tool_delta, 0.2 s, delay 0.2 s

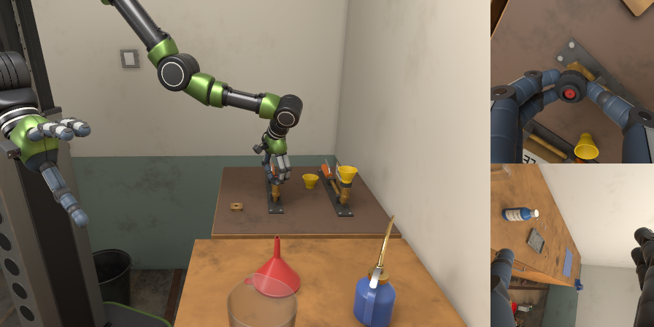R -238 200 448, 76 24 -60, 19 -97 -15, 126, tips 0 -75 146, 12 74 147, -12 74 147. L 93 471 1032, 5 99 -8, -58 10 81, 25, tips 0 22 145, 12 -21 146, -12 -20 147. Base. Camera 582, 0 38 93, 100 1 0

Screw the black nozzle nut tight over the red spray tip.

R500500500500500500500t500500500i500500500m500500500 L498499499499510618486t500488496i500509497m500510497 B500500500
